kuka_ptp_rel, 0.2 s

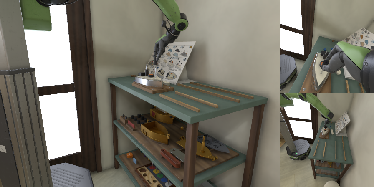R joints -53 107 62 67 83, 383 -516 977, -16 26 -95, 75 66 5, 7, tips 16 31 124, 16 62 126, 7 45 63, -10 43 55. Torso joints 736. Base. Camera -599 -812 1050, 90 36 -26, 37 -93 -1

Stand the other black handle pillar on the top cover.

PTP_REL {A1 0.09, A2 -0.42, A3 0.60, A4 -1.43, A5 0.79}
GRIP(0.0)
